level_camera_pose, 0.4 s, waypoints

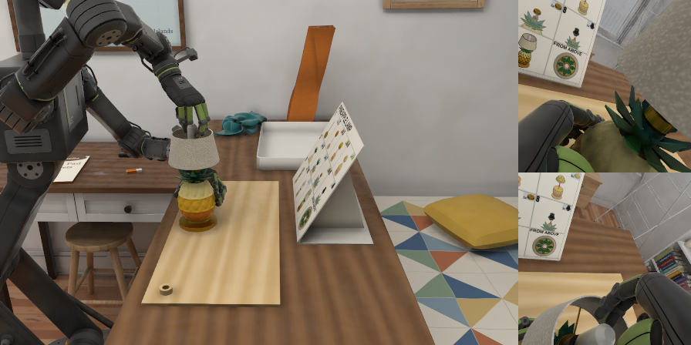R -172 375 1213, -1 100 1, 74 1 -67, 35, tips 15 21 124, 24 71 125, 6 72 125, -10 40 66, -22 39 59. L -171 560 1222, -14 34 -93, -99 0 15, 96, tips 15 10 124, 21 -103 125, 3 -101 125, -12 -100 122, -28 -98 106. Base. Camera 650, 0 38 93, 100 1 0
R457594553499600501574501433035t500500500i500500500m500500500r500500500l500500500 L457640555486534407401500515096t500500500i500500500m500500500r500500500l500500500 B500500500

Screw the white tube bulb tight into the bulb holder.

R457594554500600501598500518036l500500499 L457641555486534407401500515082t499486503i499504501m500504500r500501500 B500499500
